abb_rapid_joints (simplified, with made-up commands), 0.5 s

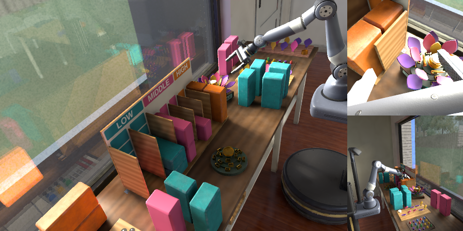R joints -16 28 85 30 18 123, 640 201 314, 69 36 -63, 63 -72 28, 105. Torso joints 576. Base. Camera 22 1559 1094, 52 -61 -60, -82 -54 -16
MoveAbsJ [-16.2,28.2,85.5,29.5,18.0,123.4], v10, fine, tool0;
g_MoveTo 104.8;
Set_torso [575.7];
Set_base [0.0,0.0,0.0];

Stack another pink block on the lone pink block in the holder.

MoveAbsJ [-16.0,28.2,85.5,29.8,18.0,123.0], v80, fine, tool0;
Set_base [12.5,-37.9,0.0];
